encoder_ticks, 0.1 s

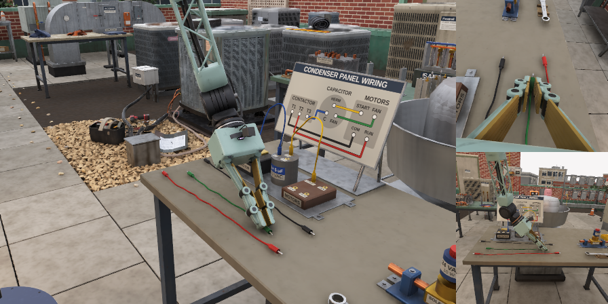R joints 34 66 97 -100 40 -24, 654 -684 27, -9 -71 -70, -99 13 0, 10. Torso joints 256. Base. Camera 105 -1343 535, 52 77 -36, 83 -56 -1
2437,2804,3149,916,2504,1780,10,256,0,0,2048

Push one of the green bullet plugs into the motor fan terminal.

2440,2798,3153,913,2495,1792,0,256,0,0,2048
